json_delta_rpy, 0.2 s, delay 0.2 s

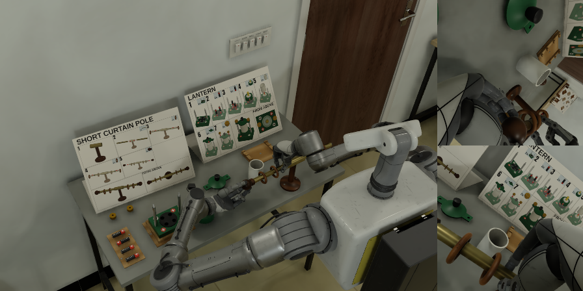R 537 -40 134, 0 0 -100, 100 10 0, 4, tips 16 36 134, 17 64 135, 7 49 67, -11 46 60. L 522 123 123, -6 -90 44, -21 44 87, 34, tips 14 -25 134, 25 -75 136, 7 -75 135, -11 -44 69. Base. Camera -489 763 1441, 65 -34 -68, -45 -89 1

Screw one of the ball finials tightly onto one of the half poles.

{"right": {"grip": 0.00}, "left": {"position": {"x": 0.6, "y": -0.1, "z": 2.0}, "rotation": {"roll": 2.7, "pitch": -24.3, "yaw": 0.4}, "grip": 0.18, "thumb": {"thumb_x": -0.4, "thumb_y": 1.5, "thumb_z": -0.1}, "index": {"index_x": 0.3, "index_y": -1.7, "index_z": 0.0}, "ring": {"ring_x": 0.0, "ring_y": 0.0, "ring_z": -1.0}}}
